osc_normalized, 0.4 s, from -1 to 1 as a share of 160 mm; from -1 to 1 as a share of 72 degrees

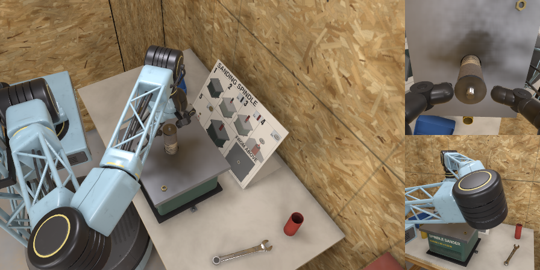R 426 -141 313, -1 0 -100, -99 -14 1, 47, tips 0 -36 158, 30 123 159, 0 34 160, -30 125 157. Camera 265 -768 1183, 23 53 -81, 93 -37 2

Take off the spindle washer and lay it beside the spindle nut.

[0.005, 0.012, -0.001, 0.000, 0.000, 0.000, 0.40, 0.000, 0.010, -0.006, 0.000, 0.000, 0.000, 0.000, -0.011, 0.000, 0.000, 0.000, 0.000]
